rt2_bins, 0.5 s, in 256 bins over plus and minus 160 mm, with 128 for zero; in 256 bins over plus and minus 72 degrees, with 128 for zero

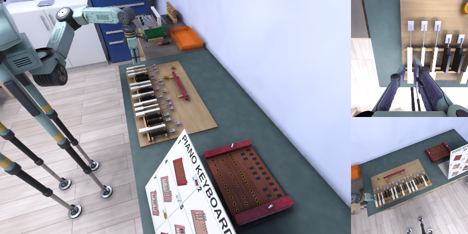R 666 -29 79, 0 0 -100, -36 -93 0, 19. Base. Camera 262 -980 641, 39 56 -73, 79 -61 -4

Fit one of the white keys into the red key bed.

0 127 128 119 128 128 128 214 128 128 128
